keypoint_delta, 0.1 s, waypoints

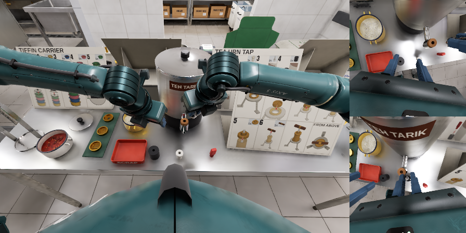R 65 351 338, -14 92 36, 93 0 36, 16. L -63 364 307, 18 92 35, 93 -5 -36, 46. Base. Head 0 48. Camera 561, 0 74 67, 100 0 0

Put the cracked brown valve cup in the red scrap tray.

R539491485514500507504500497 L543490515502500493509496507 B500501500 E501495
